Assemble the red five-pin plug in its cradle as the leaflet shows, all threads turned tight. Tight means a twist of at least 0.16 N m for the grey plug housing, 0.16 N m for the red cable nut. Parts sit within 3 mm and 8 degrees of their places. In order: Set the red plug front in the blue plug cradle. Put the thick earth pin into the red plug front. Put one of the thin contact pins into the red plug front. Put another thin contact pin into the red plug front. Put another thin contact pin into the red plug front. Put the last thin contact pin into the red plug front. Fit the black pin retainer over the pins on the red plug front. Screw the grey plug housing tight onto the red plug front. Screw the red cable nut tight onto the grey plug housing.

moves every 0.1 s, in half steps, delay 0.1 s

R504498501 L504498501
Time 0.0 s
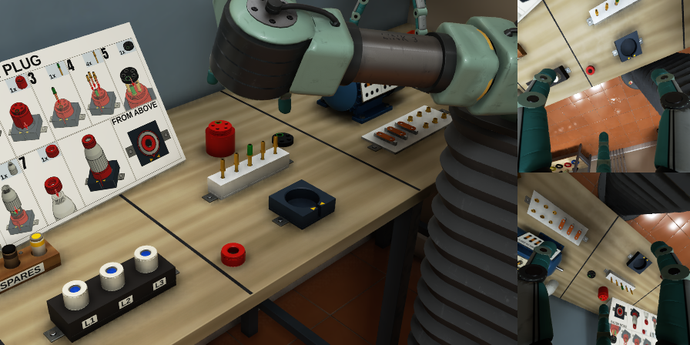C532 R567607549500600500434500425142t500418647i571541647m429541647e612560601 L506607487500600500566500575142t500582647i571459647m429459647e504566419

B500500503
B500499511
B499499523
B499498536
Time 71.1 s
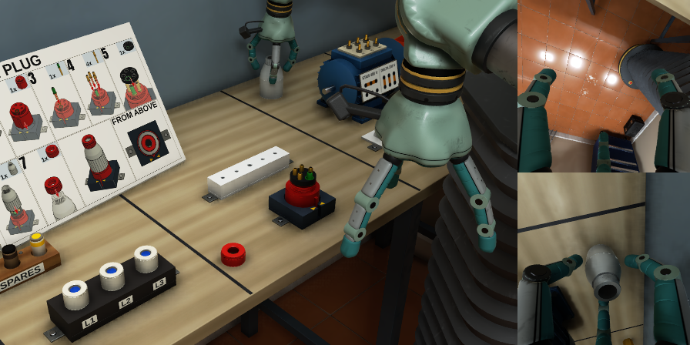C532 R512670637493599509497491600067t500458647i536521647m464521646e581585618 L544607398500600500492500600142t500582647i571459647m429459647e591566349

Rt500506500i495497500m504498500
Rt500501500i498499500m501500500
Rt500514496i484491494m516491495
Rt500525490i470482485m530482486
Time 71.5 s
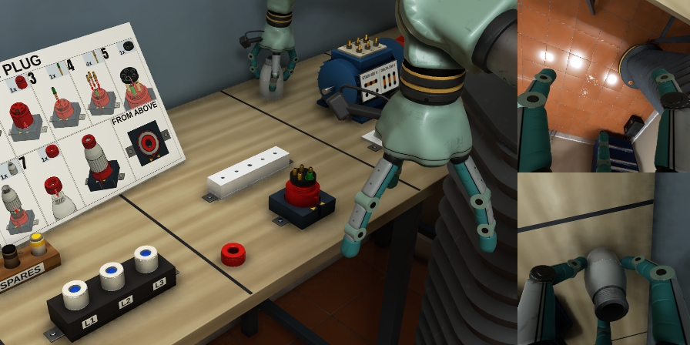C532 R512672637492599509497491600057t500464647i532519647m468519646e580585618 L544607398500600500492500600142t500582647i571459647m429459647e591566349

Rt500531486i463478478m537478479
R503492497500498500500t500528488i466480482m533481482
R504472491500492500500t500526489i469481484m531482484
R505448476500482500500t500524491i471482486m529483486
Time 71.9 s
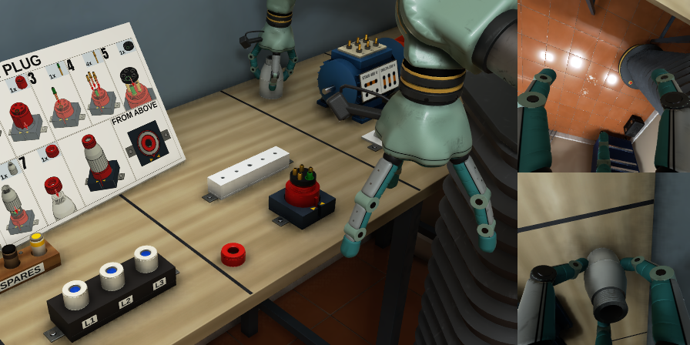C532 R512672636492599509496491600052t500467646i530518646m471517646e581585618 L544607398500600500492500600142t500582647i571459647m429459647e591566349

R507428446500466500500t500523491i472482486m528484486
R512422413500454500500i473483487m527484487
R515428385500444500500t500522492i473483488
R517436370500440500500
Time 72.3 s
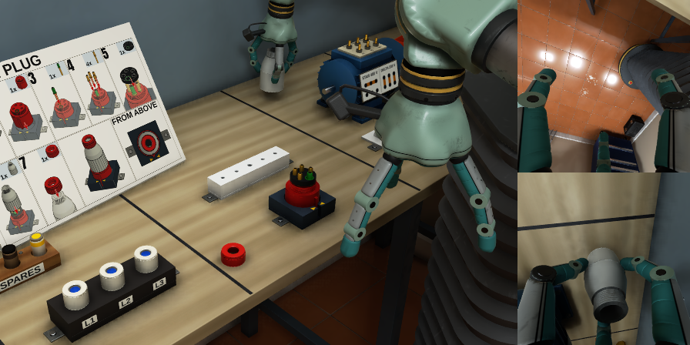C532 R513663628491599507479491597053t500467646i530518646m471517646e586581621 L544607398500600500492500600142t500582647i571459647m429459647e591566349

R518446362500438500500m527485488
R517452358500438500500m526485488e499476498
R519458355500438500500i474483488
R519462355500438500500t500521492
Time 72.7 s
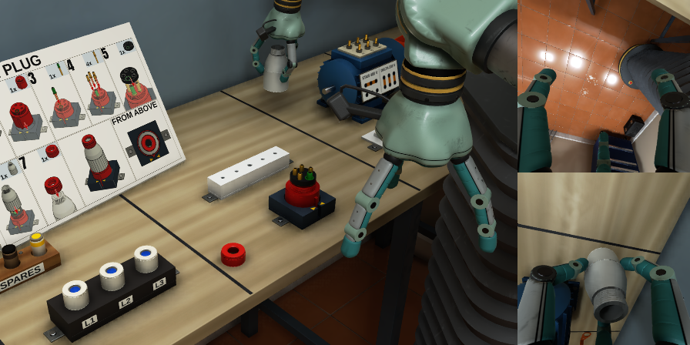C532 R515656610489599505453490588053t500467646i530518646m471517646e588578622 L544607398500600500492500600142t500582647i571459647m429459647e591566349

R519466355499438498500
R519470355499438498500
R519472355498438499500
R519474355498438501500
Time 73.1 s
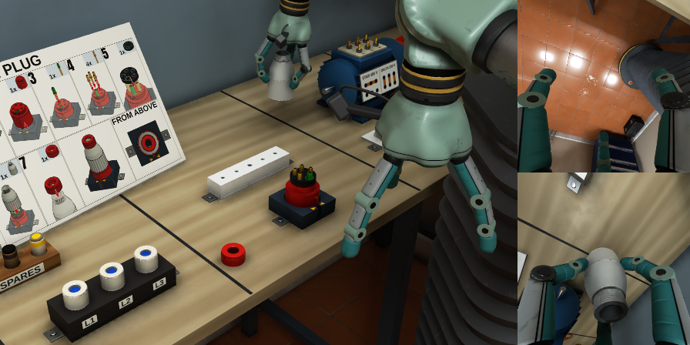C532 R517650585488599501424490565053t500466646i530518646m471517646e583574619 L544607398500600500492500600142t500582647i571459647m429459647e591566349

R519474355498438501500e436474460
R518476353500438500500e428472452
R518478353500438500500e421470442
R518482353500438500500e416472433
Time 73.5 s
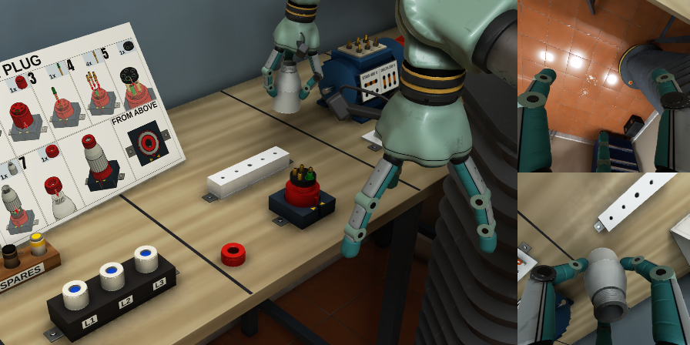C532 R519647563489599497407490537053t500466646i530518646m471517646e573570612 L544607398500600500492500600142t500582647i571459647m429459647e591566349

R518484353498436501500
R518486353498438499500
R518488353498438499500
R518490353500438500500
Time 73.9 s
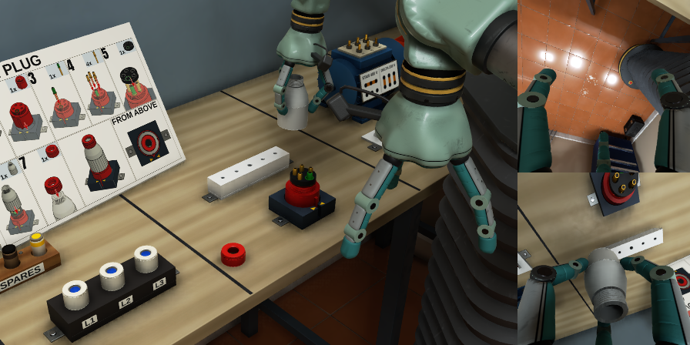C532 R521645540490599493401491504053t500466646i530518646m471517646e560567601 L544607398500600500492500600142t500582647i571459647m429459647e591566349

R517496358500440500500
R516502366500442500500
R515514392498452501500
R512522419498462501500
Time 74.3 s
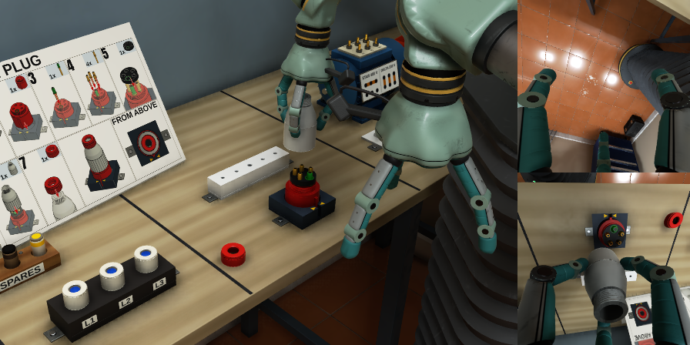C532 R523645519493599491404491473053t500466646i530518646m471517646e548565586 L544607398500600500492500600142t500582647i571459647m429459647e591566349

R509520452
hold
R502504493500496500500
hold
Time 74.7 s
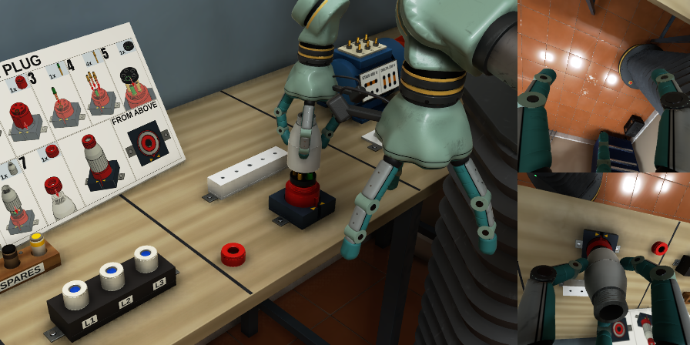C532 R524648510494599490408491461053t500466646i530518646m471517646e545567581 L544607398500600500492500600142t500582647i571459647m429459647e591566349

hold
R503498503
hold
hold
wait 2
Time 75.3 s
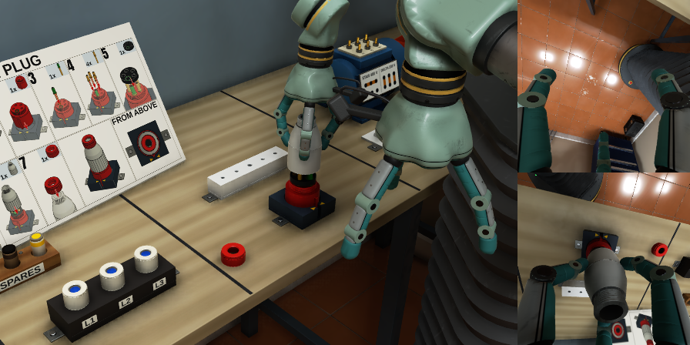C532 R524648511494599490409491461053t500466646i530518646m471517646e545567581 L544607398500600500492500600142t500582647i571459647m429459647e591566349

hold
hold
R501498504
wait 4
R503508503
R504522505
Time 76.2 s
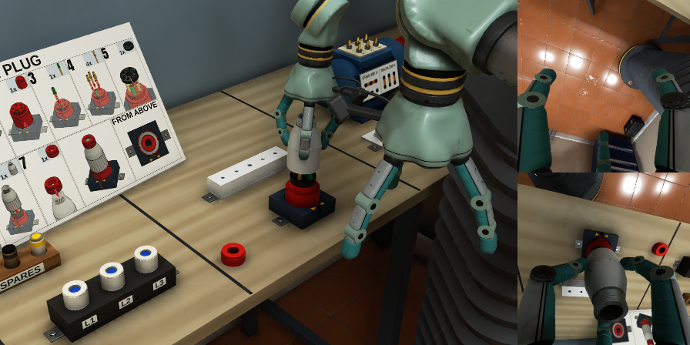C532 R524648511494599490409491461053t500466646i530518646m471517646e545567581 L544607398500600500492500600142t500582647i571459647m429459647e591566349

R504534505
R501540504
R502536501498506501500
R502528501500514500500
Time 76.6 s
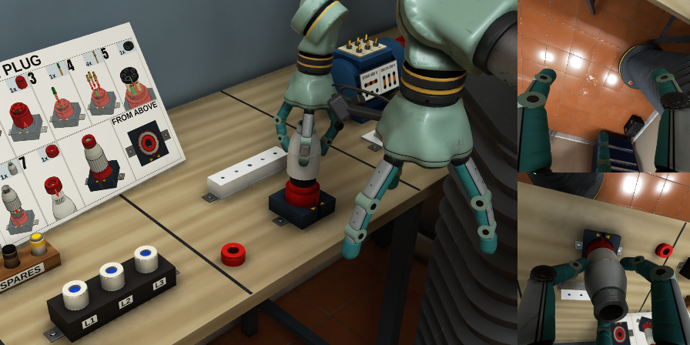C532 R524653511495599490409491461053t500466646i530518646m471517646e544571581 L544607398500600500492500600142t500582647i571459647m429459647e591566349

R504518499500534500500
R504510499500554500500
R504504499500572500500i474483488m527484487
R502502499500586500500
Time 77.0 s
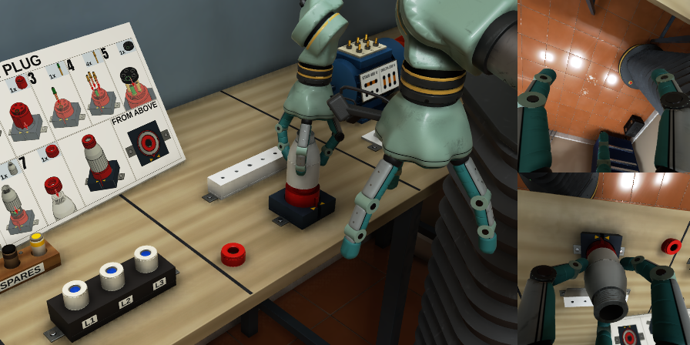C532 R524656511493599491403491478053t500466646i531518646m471517646e544573581 L544607398500600500492500600142t500582647i571459647m429459647e591566349

R502500499500598500500
R502500499501610502500
R502500499499616502500t500523491i472483487
R502500499499620502500m527483486
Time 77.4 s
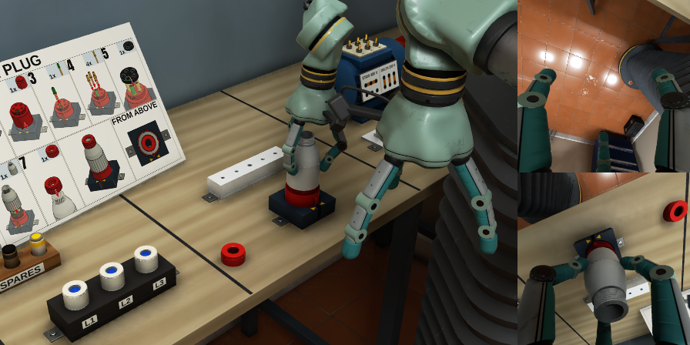C532 R525657511490599496404491528053t500466646i531517646m471517646e542576579 L544607398500600500492500600142t500582647i571459647m429459647e591566349

R502500499499622502500
R502500499501622502500
R500498500501622502500
R500498500500622500500t500524491i471483487m528483486
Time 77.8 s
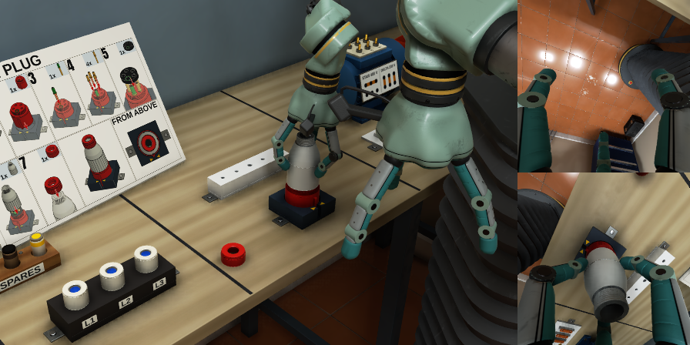C532 R525657511489599503440491580053t500466646i531517646m471517646e541580576 L544607398500600500492500600142t500582647i571459647m429459647e591566349

R500498500501622502500
R501498502501622502500i470483486m528483485
R499498502501622502500i471483486
R499498502501622502500
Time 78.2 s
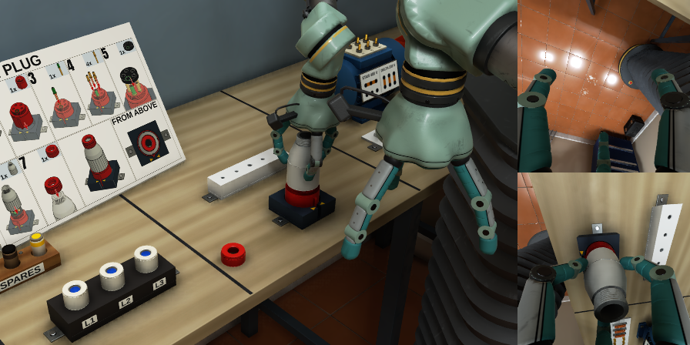C532 R524657510493599509500491600053t500466646i531517646m471517646e539584573 L544607398500600500492500600142t500582647i571459647m429459647e591566349

R499498502500622500500m528483486
R499498502500622500500
R499498504500622500500
R501498504502622501500
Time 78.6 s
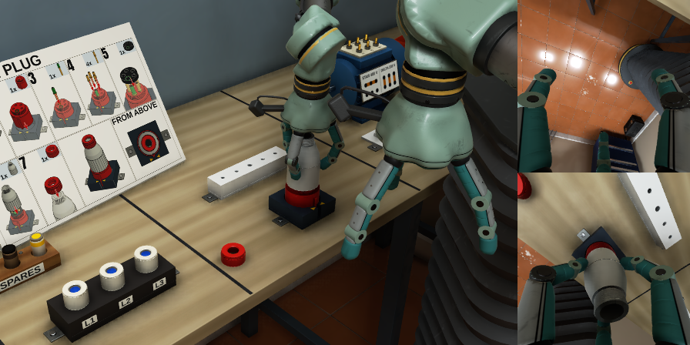C532 R524657510500599511559491580053t500466646i531517646m471517646e539589572 L544607398500600500492500600142t500582647i571459647m429459647e591566349

R501498504502622501500
R501498504502620499500
R501498504500620500500
R501498504500620500500
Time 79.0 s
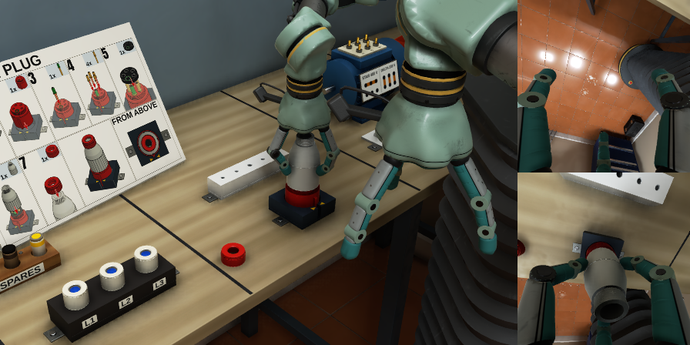C532 R524657510507599509595491529053t500466646i531517646m471517646e540595573 L544607398500600500492500600142t500582647i571459647m429459647e591566349

R502498506502612499500
R501498504502598499500
R501498504502568499500
hold
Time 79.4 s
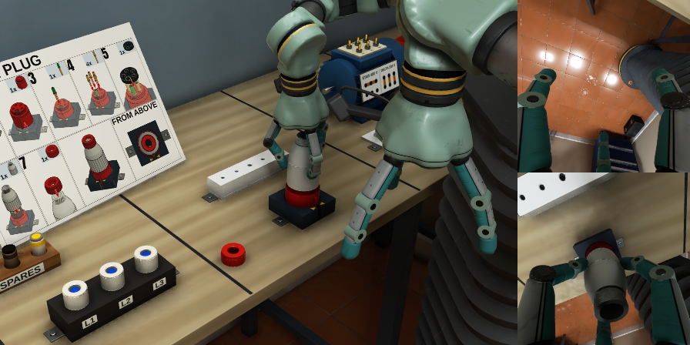C532 R524657511510599505597491477053t500466646i531517646m471517646e542599574 L544607398500600500492500600142t500582647i571459647m429459647e591566349

R503498503500516500500
hold
hold
hold
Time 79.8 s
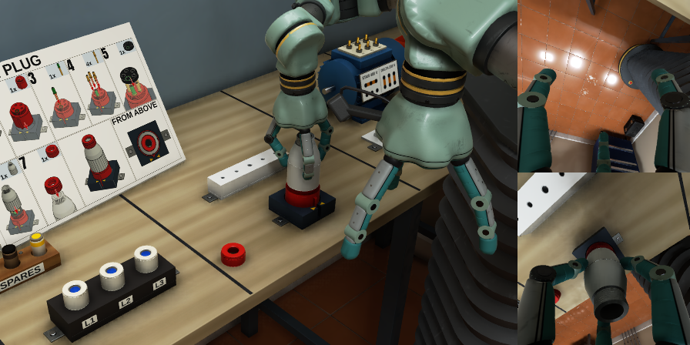C532 R524657511511599503592491461053t500466646i531517646m471517646e542601575 L544607398500600500492500600142t500582647i571459647m429459647e591566349

hold
Rt500512496i485491495m515491494
Rt500499500i499500500m501500500
Rt500498500i501501500m499501500
Rt500498500i502501500m498501500
Rt500498500i502501500
hold
R502498501500486500500
R502498501500460500500e496494493
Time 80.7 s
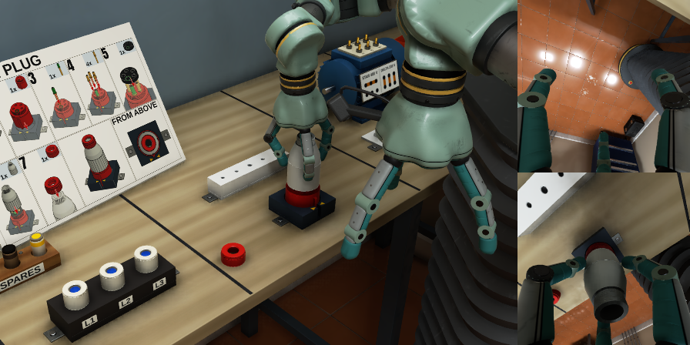C532 R524657511511599503592491462060t500462646i533519646m468519646e542601575 L544607398500600500492500600142t500582647i571459647m429459647e591566349

R502498501499424502500
R502498501499388502500
R504498501497364503500m500501500
R504496501497350503500m501501500
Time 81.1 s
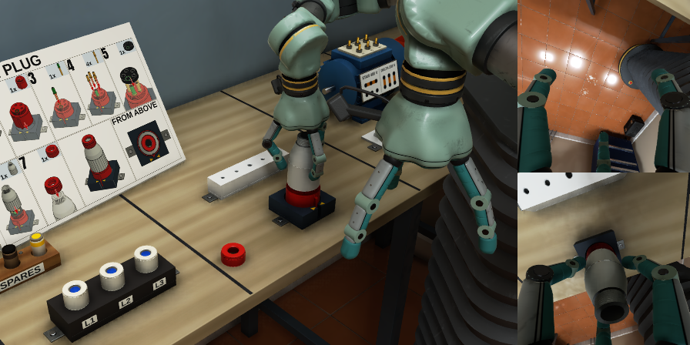C532 R524657511508599507599492509060t500462646i534519646m467518646e541597573 L544607398500600500492500600142t500582647i571459647m429459647e591566349

R504496501496344501500
R505496503496342501500
R505498503496342499500
R503498503496342499500
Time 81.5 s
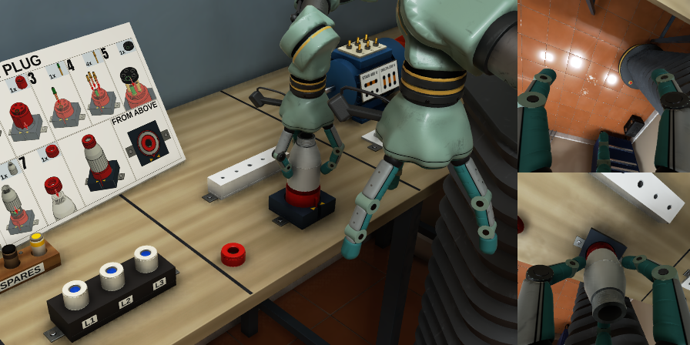C532 R524657511501600509568493573060t500462646i534519646m467519646e540591573 L544607398500600500492500600142t500582647i571459647m429459647e591566349

R503498503495342497500
R503496503495342497500
R504496505496344495500e504472515
R501496504497344497500
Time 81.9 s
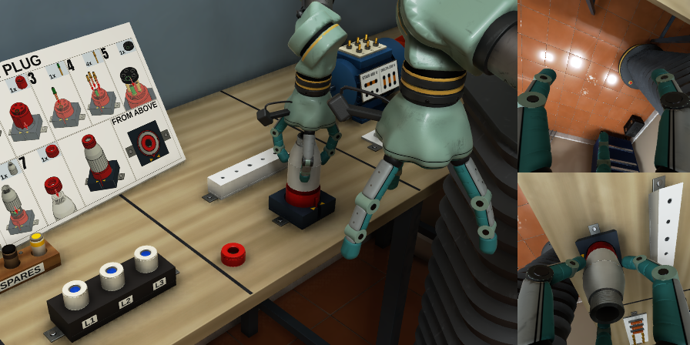C532 R524657511496600504482495598060t500462646i534519646m467519646e541583576 L544607398500600500492500600142t500582647i571459647m429459647e591566349

R501498504498342494500
R501498504499342496500m499500500
R503498503499342496500
R501498502501342496500
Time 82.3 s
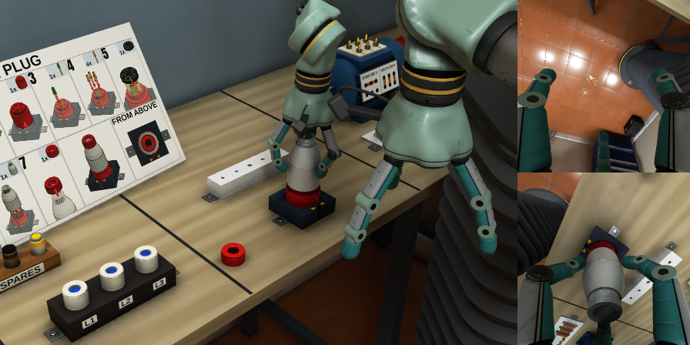C532 R524657511496600501421497562061t500462646i534519646m467519646e541580577 L544607398500600500492500600142t500582647i571459647m429459647e591566349

R501496502501342496500
R501496502503344495500
R501496502503356497500
R502498501503378497500
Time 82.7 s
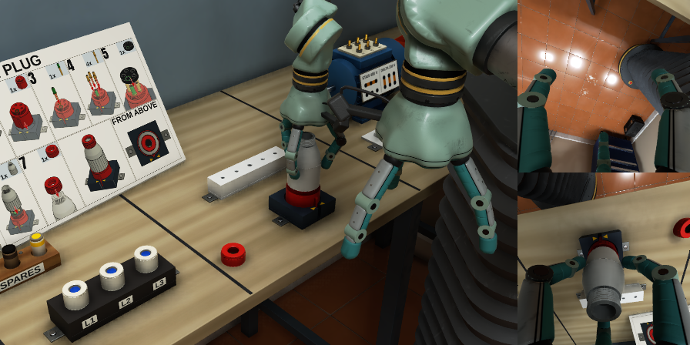C532 R524657511499600499401499484061t500462646i534519646m467519646e541574576 L544607398500600500492500600142t500582647i571459647m429459647e591566349

R502498501502410499500t500504500i496498500m503498500
R502498501502446499500
Rt500504500
R502498501500490500500t500501500i499499500m500500501
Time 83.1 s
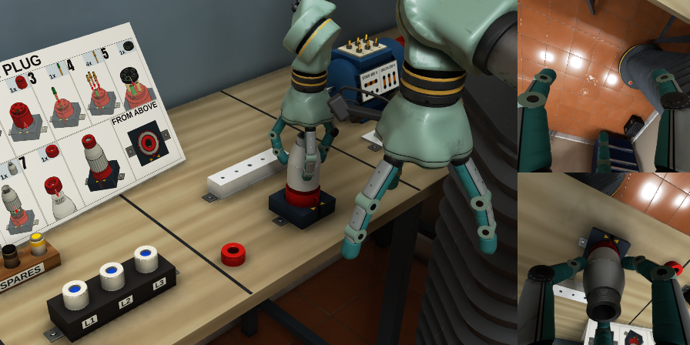C532 R524657511500600500420500440057t500464646i532519647m468518646e541570573 L544607398500600500492500600142t500582647i571459647m429459647e591566349

Rt500513496i484490494m516491495
Rt500525490i470482485m531483485
Rt500533485i461477476m539478476
Rt500530487i464478479m536480479
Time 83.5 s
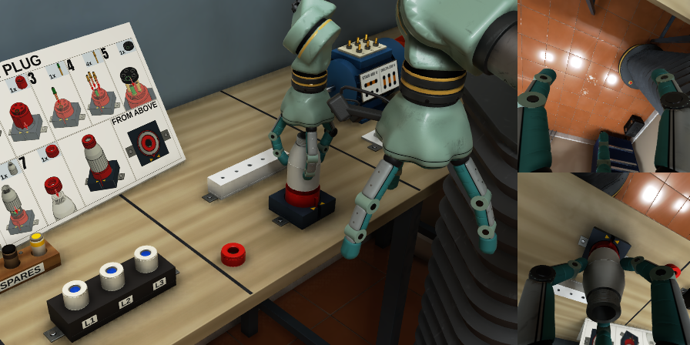C532 R524657511500600500421500439052t500466645i530518646m471517646e541570573 L544607398500600500492500600142t500582647i571459647m429459647e591566349

R502496501500516500500t500528488i465479480m535481480
R502496501500544500500t500527489i466480482m533481482
R501496502500580500500t500526490i467481483m532482483
R501496502500616500500i468481483
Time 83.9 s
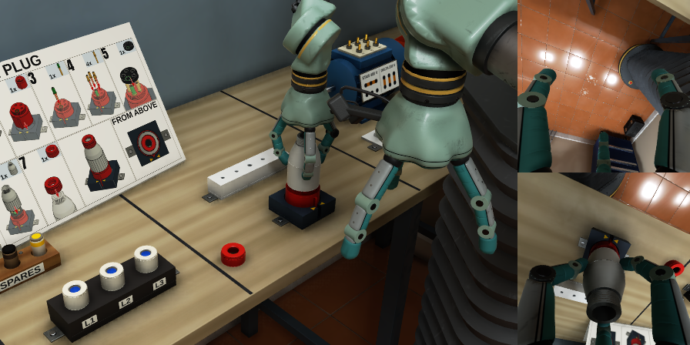C532 R524657511500600500412500453052t500466645i530517646m471517646e541571574 L544607398500600500492500600142t500582647i571459647m429459647e591566349

R501498502500640500500t500525490m531482484
R502498501500654500500i468482484
R502498501501660502500i469482484
R502498501501662502500
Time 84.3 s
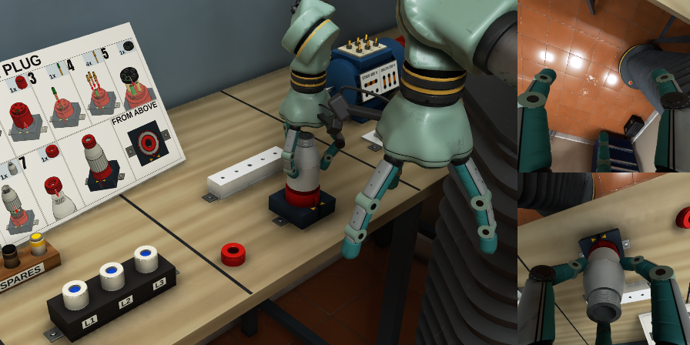C532 R524657511501600500404500526052t500466645i530517646m471517646e541576575 L544607398500600500492500600142t500582647i571459647m429459647e591566349

R501498502501664502500
R501498502500664500500
R501498502500664500500
R501498502501664502500
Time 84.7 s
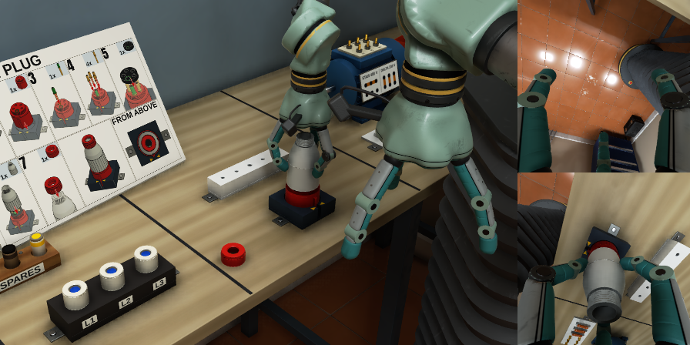C532 R524657511501600500457500590052t500466645i530517646m471517646e541581577 L544607398500600500492500600142t500582647i571459647m429459647e591566349

R502498501501662502500e504546505
R502498501501662502500
R503498503500662500500
R503498503500664500500
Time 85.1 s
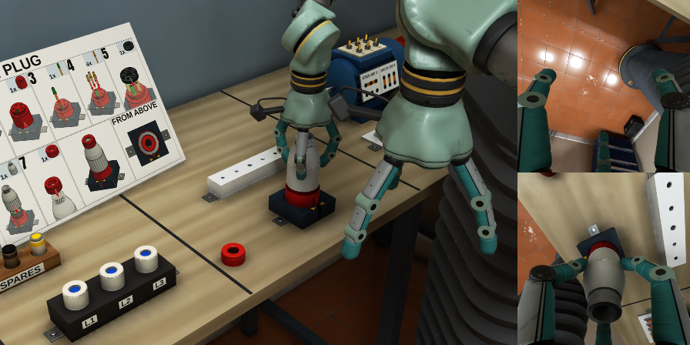C532 R524657511501600500540500592052t500466645i530517646m471517646e542588578 L544607398500600500492500600142t500582647i571459647m429459647e591566349

R501498504500664500500
R502498501501664502500
R502498501501664502500
R502498501500664500500
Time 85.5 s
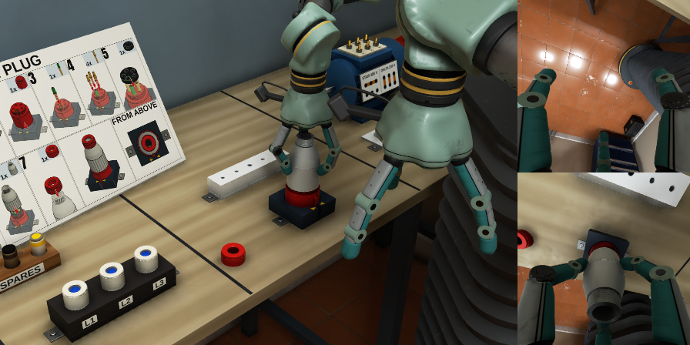C532 R524657511500600500595500530052t500466645i530517646m471517646e543595579 L544607398500600500492500600142t500582647i571459647m429459647e591566349

R502498501500664500500
R501498502500662500500e508554491
R502498501502662499500
R503498503500662500500
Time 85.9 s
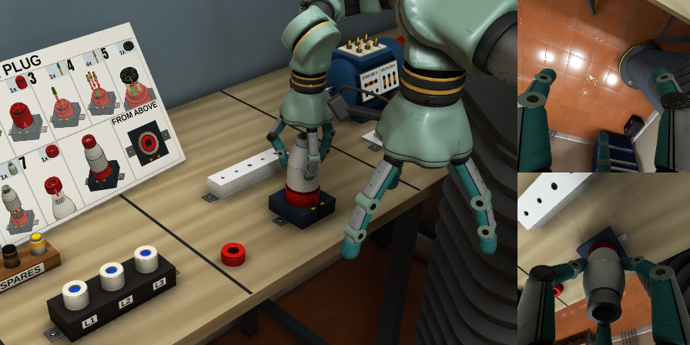C532 R524658511500600500590500457052t500466645i530517646m471517646e544600579 L544607398500600500492500600142t500582647i571459647m429459647e591566349

R503498503500650500500
R503498503500628500500e505524494
R502498501500594500500
R502498501500556500500
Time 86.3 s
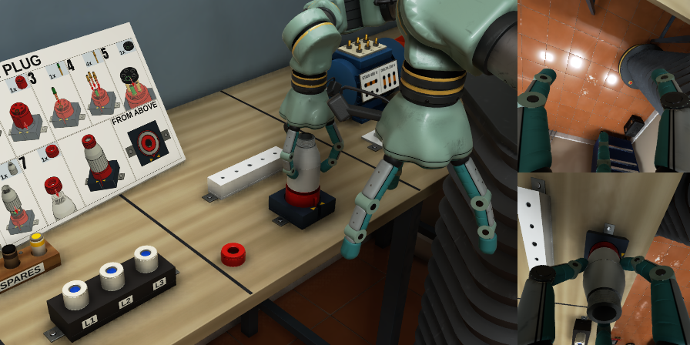C532 R524658511500600500529500404052t500466645i530517646m471517646e546608577 L544607398500600500492500600142t500582647i571459647m429459647e591566349

hold
hold
hold
hold
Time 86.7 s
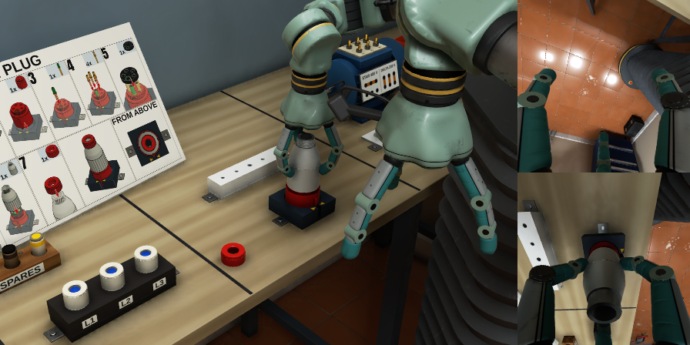C532 R524658511500600500518500402054t500466646i531518646m470517646e546608577 L544607398500600500492500600142t500582647i571459647m429459647e591566349

hold
hold
Rt500513496i483491494m517490494
Rt500501500i499500500m501500500
Rt500499500i501501500m499501500
Rt500497500i502501500m498501500
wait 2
R502498501500484500500
R501498502500456500500
R501498502500420500500
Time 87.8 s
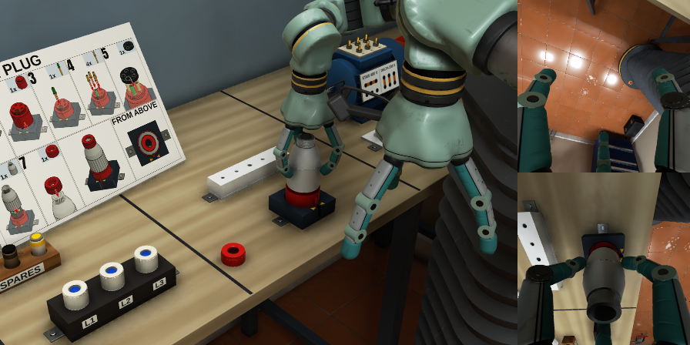C532 R524658511500600500521500402059t500463646i533519646m468518646e545608577 L544607398500600500492500600142t500582647i571459647m429459647e591566349

R501498502500386500500
R503498503500360500500
R503496503500346500500
R503496503500340500500
